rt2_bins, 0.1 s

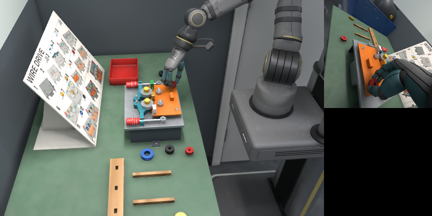R 398 -43 932, 1 -1 -100, 76 64 0, 18, tips 15 24 104, 20 54 105, 5 55 105. Base. Camera 507 832 1583, -6 -75 -66, -100 8 0

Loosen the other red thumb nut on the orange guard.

0 128 128 128 128 128 173 247 127 128 127 128 128 128 128 128 128 128 128 128
